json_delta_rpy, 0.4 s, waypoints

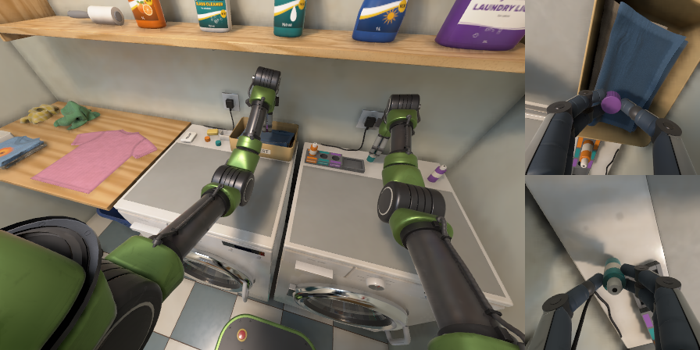R 848 -268 69, 0 0 -100, -95 30 0, 22, tips 0 -19 145, 12 20 147, -12 19 146. L 804 193 128, 6 1 -100, 98 21 6, 16, tips 0 18 145, 12 -16 147, -12 -15 147. Base. Camera 114 21 583, 66 19 -73, 27 -96 0

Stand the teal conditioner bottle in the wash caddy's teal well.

{"right": {"position": {"x": -1.3, "y": 2.4, "z": 25.4}, "grip": 0.06, "thumb": {"thumb_x": 0.0, "thumb_y": 8.3, "thumb_z": -2.7}, "index": {"index_x": 0.0, "index_y": -6.4, "index_z": -1.6}, "middle": {"middle_x": 0.0, "middle_y": -6.2, "middle_z": -1.9}}, "left": {"position": {"x": -0.1, "y": 0.1, "z": 0.0}, "grip": 0.01, "thumb": {"thumb_x": 0.0, "thumb_y": -18.3, "thumb_z": -7.2}, "index": {"index_x": 0.0, "index_y": 18.5, "index_z": -7.5}, "middle": {"middle_x": 0.0, "middle_y": 15.7, "middle_z": -6.0}}, "base": {"forward": 0.0, "left": 0.1, "turn_left": 0.0}}
